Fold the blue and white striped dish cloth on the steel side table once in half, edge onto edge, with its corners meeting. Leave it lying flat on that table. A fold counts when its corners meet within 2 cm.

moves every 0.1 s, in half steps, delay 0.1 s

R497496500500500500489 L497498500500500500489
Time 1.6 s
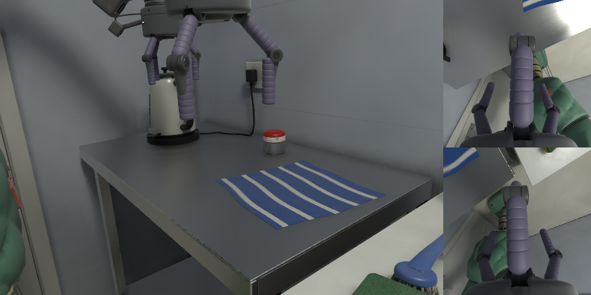C517 R498517335500600500558500419102e437399307 L472516426500600500558500419102e397409431

R511502513500492500500 L510504503500502500500
R532512534500482500478 L534512508500504500478
R560528556500470500500 L561526515500506500500
R583540576500464500479 L585540520500508500479
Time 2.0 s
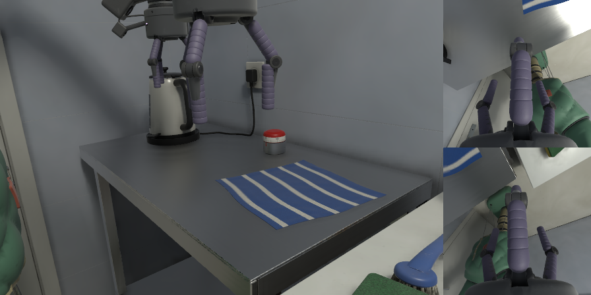C517 R502519339500600500565500424080e442402309 L476518427499600500557500418080e401412431

R594550586500462500500 L596550521500508500500
R594554588501462498485 L596556521501510498485
R589558585501462498500 L592560520500510497500
R586560582501462498485 L587562519500508497485
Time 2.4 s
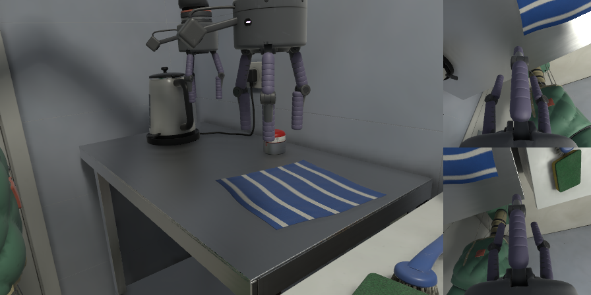C517 R516526351499600500578501437058e455408316 L490526429499600500553500415057e412421431

R583564580501462498500 L585566520500508497500
R581568576501462498485 L581570517501508498485
R577574571501462498500 L579574518501508498500
R572576567500462497500 L574578514501508498500
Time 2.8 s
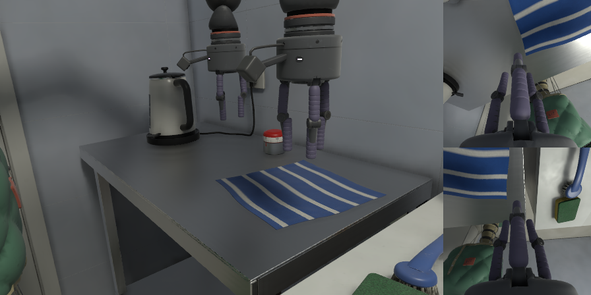C517 R531537363499600500589501455035e470421326 L504537432499600500549500413035e423436430

R567580564500462497500 L568582515501508498500
R564582562500462497500 L565584516500510497500
R555576553501462498500 L555578513500510497500
R544566542501462498500 L543566509501510498500
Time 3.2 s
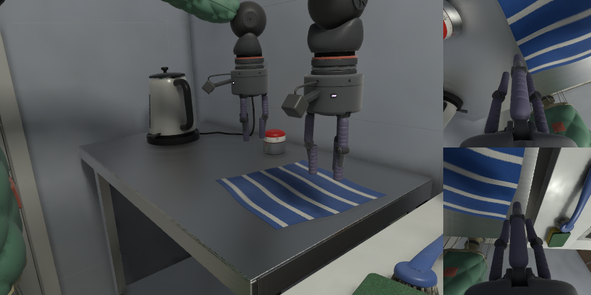C517 R543553374499600499597501477036e482440338 L517553435499600499544500410035e435461427

R527544527502470497500 L526544504
R513522512 L512522504
R504506505501492498500
hold
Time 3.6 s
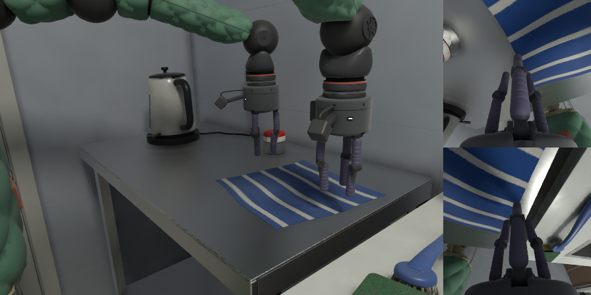C517 R547559378500600500599500490036e485446341 L521559435499600500542500409035e437472425

hold
R497496500 L496498499
hold
hold
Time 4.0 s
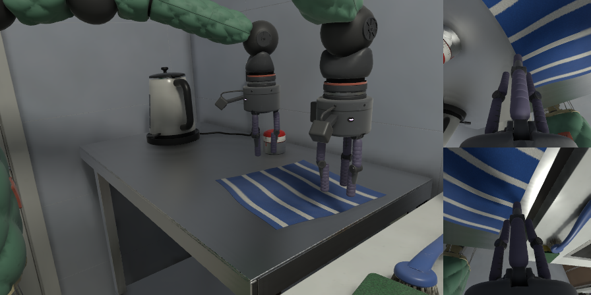C517 R547559378500600500600500491036e485447341 L521559435500600500542500409035e437473425

R496494499 L493494500
R496492499 L491492499
hold
R496492499 L491494499
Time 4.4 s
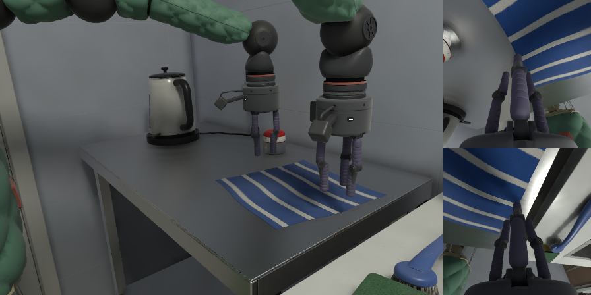C517 R547558378500600500600500490036e485446341 L521558435500600500542500409035e437471425

hold
hold
hold
R500530500 L496530499498500499500
R502562501501498498500 L498560499
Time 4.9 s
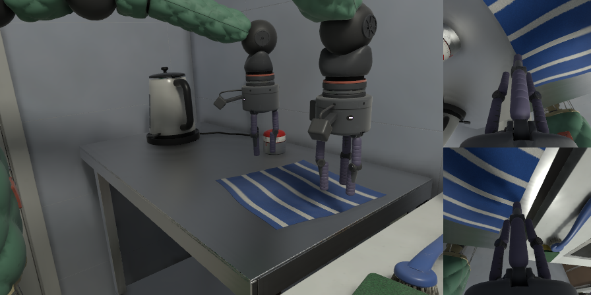C517 R547558378500600500600500490036e485447341 L521558435500600500542500409035e437471425

R502570501 L497570498
R500552500 L498552499
R500526500 L497526500
R497514498498500499492 L496512499501500498491
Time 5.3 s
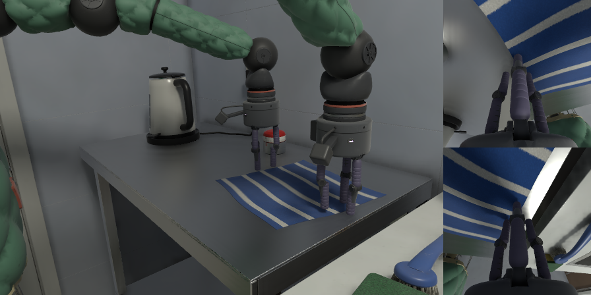C517 R548568378500600501600500491036e487454342 L521569435500600499542500409035e438480424

R496506499 L494506498
R496504502498500499490 L495504496500500500482
R495506504 L496504495
R494506505500500500490 L498504493500500500480
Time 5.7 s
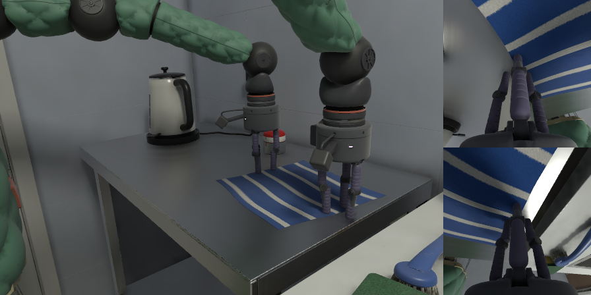C517 R548569378501600500600499491026e487454343 L521569435500600500542499409023e438482423

R492506507500500500490 L498504493
R492506507500500500491 L498504493500500500489
R492508504500500500492
R492508504500500500492 L496504495
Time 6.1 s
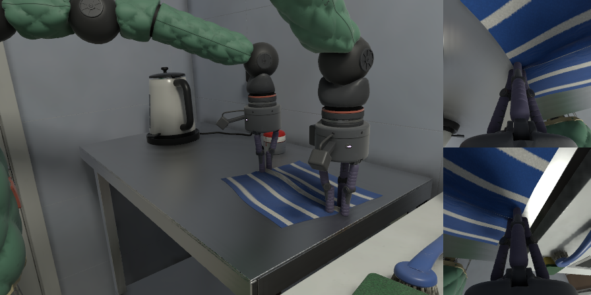C517 R547569379501600500600499491016e487454343 L522570434500600499542499409004e438483423

R492508504499500502492
R493506502 L495502496
R493498502 L494494498
R494482501 L494480498
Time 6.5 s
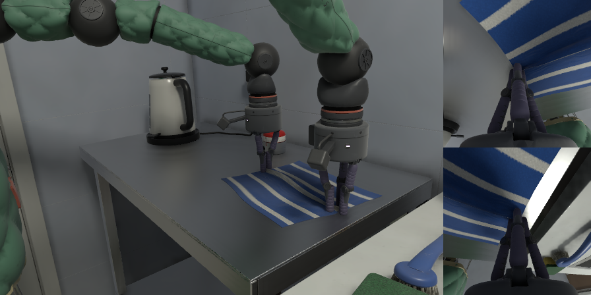C517 R547569379500600500600500491007e487455343 L522570433500600500542499409003e438484422

R494452501500500500495 L494448498
R496414499 L494412498
R496382499 L493380500
R496366499 L490366500
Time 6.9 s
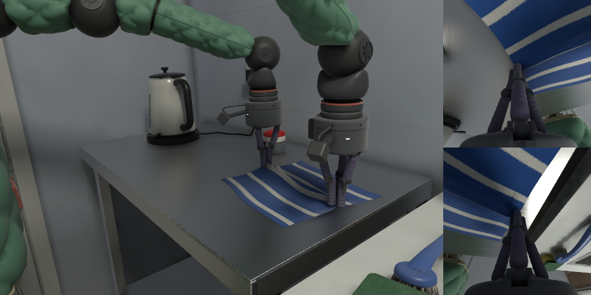C517 R547564379500600500600500491004e486451343 L522564433500600500542500409003e438477423

R496368499 L493368500
R497378500 L493380500
R496416502 L494416498
R497452500 L494452501
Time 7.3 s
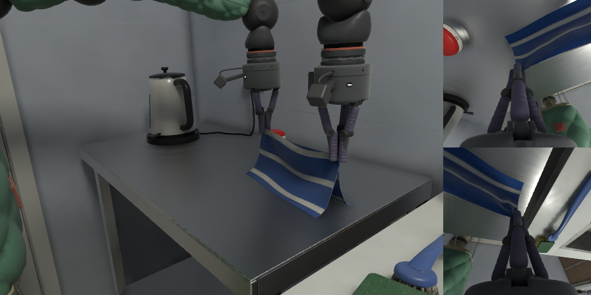C517 R547544379500600500600500491004e481438340 L522544433501600500542499409003e436462424

hold
hold
hold
hold
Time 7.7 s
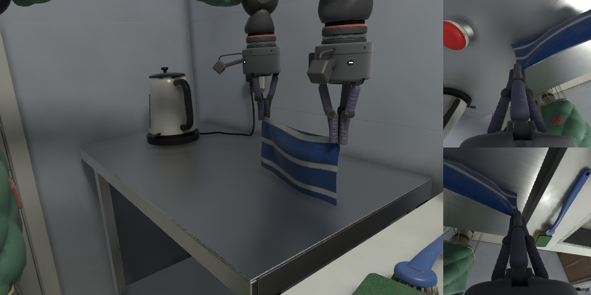C517 R547539379500600500600500491004e480435340 L522539433500600499542499409003e436460424

hold
hold
hold
hold
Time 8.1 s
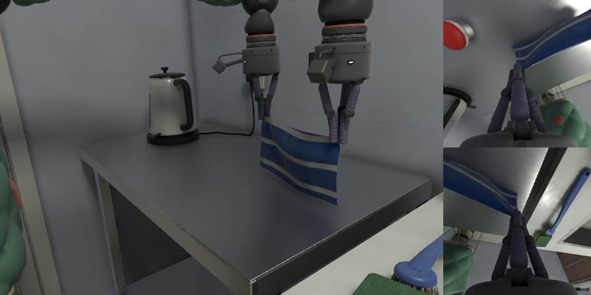C517 R547538379500600500600500491004e480435340 L522538433500600499542499409003e436460424

L494496501
hold
hold
hold
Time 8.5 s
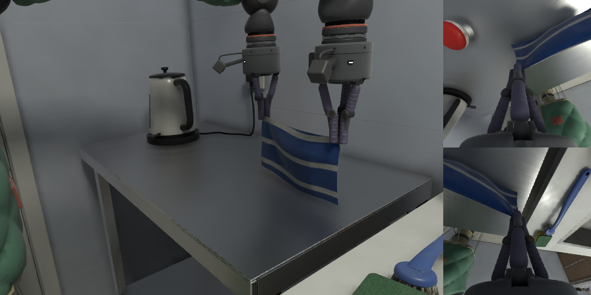C517 R547538379500600500600500491004e480435340 L522538433500600499542499409003e435460424

hold
hold
hold
hold
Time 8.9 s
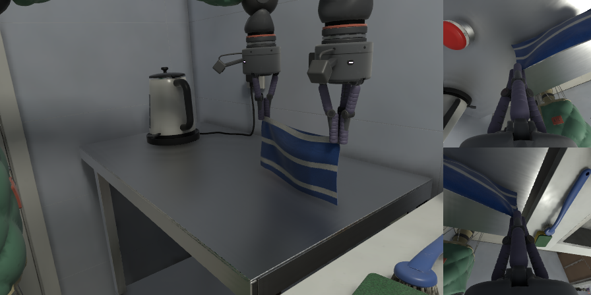C517 R547538379500600500600500491004e480435340 L522538433500600499542499409003e435460424

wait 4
R480504490501500496500 L479506492502500497500
R463516480503500492500 L461518482505500494500
R441538469506500485500 L438540472508500486500
R427558464509500477500 L424558465511500478500
R418576460512500474500 L415574460513500472500
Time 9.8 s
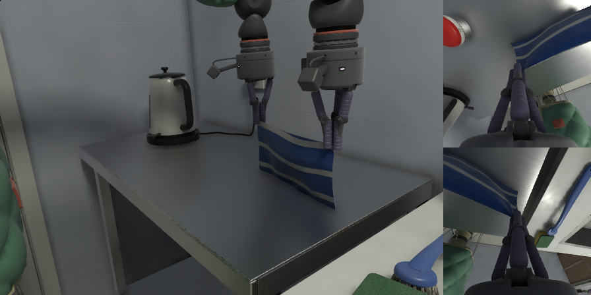C517 R543541377503600501600497491004e478432337 L518541432503600502542500409003e432451426

R412584458514500471500 L410584457514500471500
R417580461514498471500 L415580458513500472500
R422570468513498475500 L424570462510500475500e478478499
R432558475513498479500 L435560467509500477500
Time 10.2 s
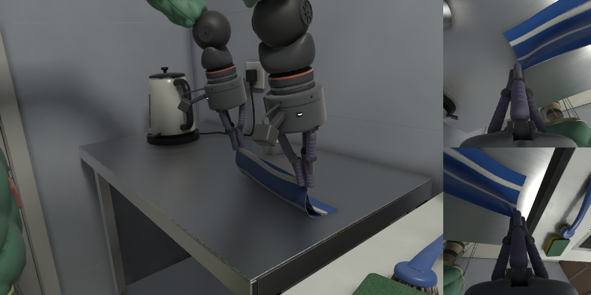C517 R530555370519598507598482490004e473429330 L504555426518598510542501409003e425440427

R438554477511500481500e459538478 L440554471508500479500
R440550476510500483500e449542478 L442552470507500480500
R447544478509500484512e447544481 L448542472506502485513
R461528486 L464526481
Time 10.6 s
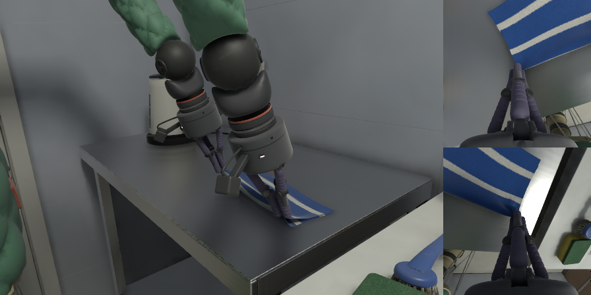C517 R520564366530594513595471489004e466433326 L494564421530594514542501409003e422439426

L481512491502500494500
R491504499
hold
hold
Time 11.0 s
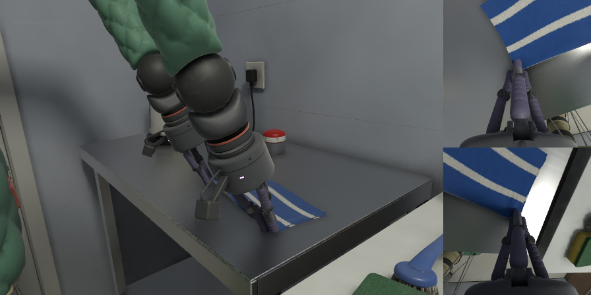C517 R515568365534593516594467489010e461437324 L490568419534593516542500409016e420441425

hold
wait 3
L500498503
hold
hold
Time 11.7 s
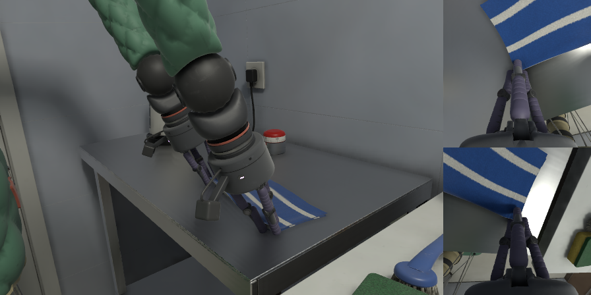C517 R516568365534593516594467489016e461437324 L490568419534593516542500409016e420441425

hold
R492494497494500508500 L494494498497500508500
R488488493490500517500 L488490496493500517500
R483484493487500525500e562464513 L485484494488500526500
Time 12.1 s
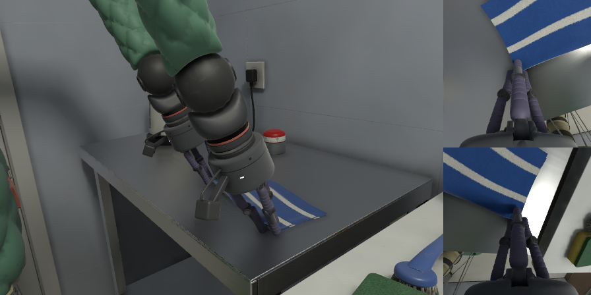C517 R515568364532593515594469489016e464435324 L490568419532593515542500409016e421440425

R481490491485500531500e564476517 L482490494485500531500
R479500492481500536500 L480500493481500536500
R479510495485500534500 L481510491484500533500
R484518498 L487518491
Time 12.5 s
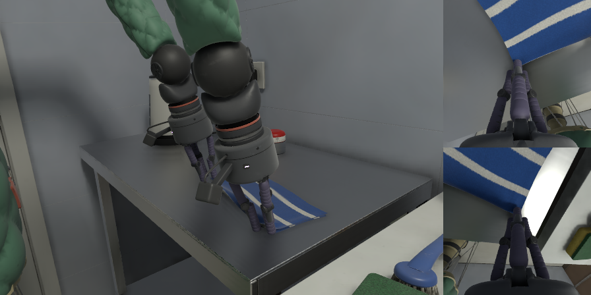C517 R513567363516599506598485491016e474431327 L487567418515598508542501409016e424440427

R490508500497500510508 L490508493493500510508
R493484500 L491486496
R492452494500500500540 L489452502499500502540
R492416484498500499540 L481416506500500500540
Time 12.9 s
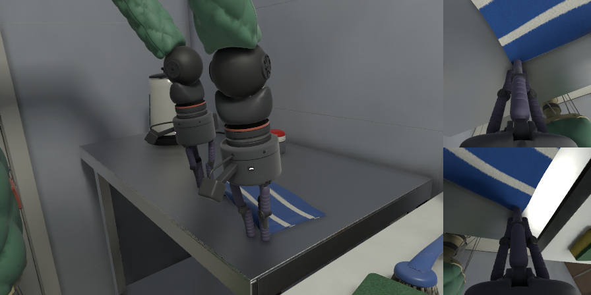C517 R511569362509600504599492491016e475432328 L486569417509600504542500409016e425441427

R490390470498500499540 L468392514500500500540
R486378455500500500540 L456378520500500500540
R486384448500500500540 L448386524500500500540
R489404447500500500533 L450402525500500500530
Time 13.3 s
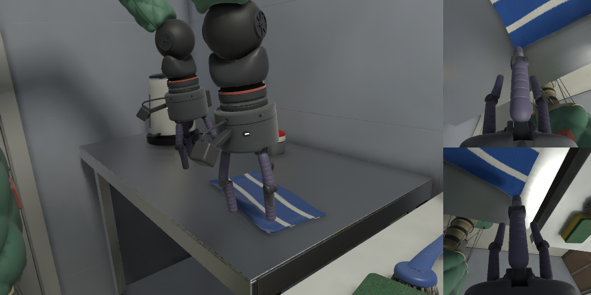C517 R510554359509600504599491491069e468421323 L483554419509600504542500409072e418430428

R491432459499500502500 L459432522
R494460474 L475462514
hold
L496494502
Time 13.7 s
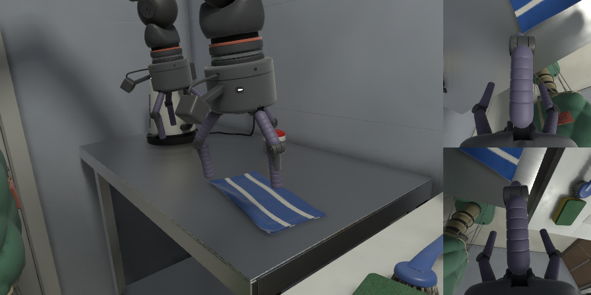C517 R509541351509600504599491491102e459412317 L476542422509600504542500409101e409419431

hold
R497496500
hold
hold
R499498502 L497496500
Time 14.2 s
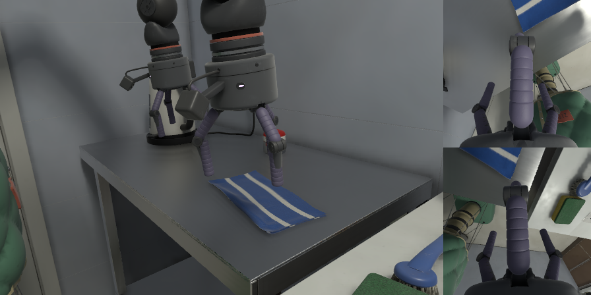C517 R509541351509600503599492491102e459412317 L476541423509600504542500409102e408419431

L496496499
hold
hold
hold
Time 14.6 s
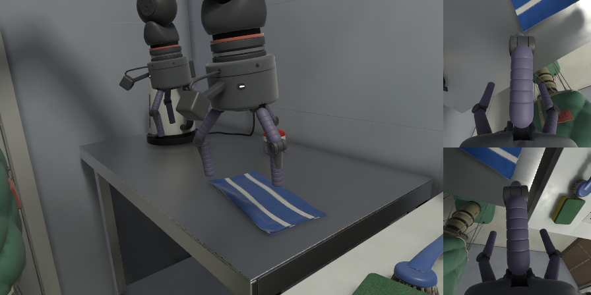C517 R509541351509600503599492491102e459412317 L476541422509600504542500409101e408419431

hold
hold
hold
hold
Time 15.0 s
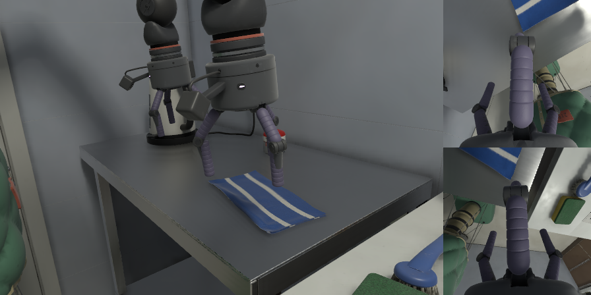C517 R509541351509600503599492491102e459412317 L476541422509600504542500409101e408419431

hold
hold
hold
hold
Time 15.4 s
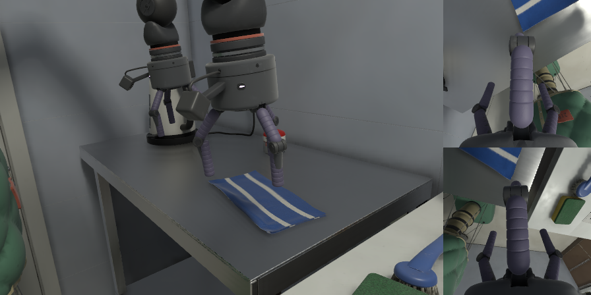C517 R509541351509600503599492491102e459412317 L476541422509600504542500409101e408419431

done
